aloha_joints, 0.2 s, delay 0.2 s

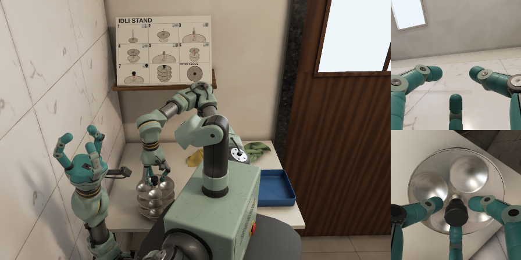R joints 116 54 -106 134 -107 101 -157, 353 -234 172, 0 -1 -100, 92 39 -1, 37, tips 0 -27 147, 23 13 147, -23 14 147. L joints 45 -15 -10 139 -5 14 68, 262 162 610, -26 14 96, 4 -99 15, 40, tips 0 28 146, 24 -14 147, -24 -14 146. Torso joints 312. Base. Camera -175 584 959, 34 -79 -51, -92 -39 -2
[0.779, -0.261, -0.173, 2.419, -0.090, 0.239, 1.185, 0.28, 0.000, 0.028, 0.146, 0.024, -0.014, 0.147, -0.024, -0.014, 0.146, 2.026, 0.938, -1.849, 2.334, -1.864, 1.768, -2.744, 0.26, 0.000, -0.027, 0.147, 0.023, 0.013, 0.147, -0.023, 0.014, 0.147, 0.312, 0.000, 0.000, 0.000]

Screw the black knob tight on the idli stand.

[0.779, -0.261, -0.173, 2.420, -0.090, 0.238, 1.185, 0.28, 0.000, 0.028, 0.147, 0.024, -0.014, 0.146, -0.024, -0.014, 0.147, 2.020, 0.937, -1.848, 2.343, -1.868, 1.763, -2.731, 0.06, 0.000, -0.005, 0.138, -0.003, -0.002, 0.135, 0.002, -0.001, 0.134, 0.312, 0.000, 0.000, 0.000]
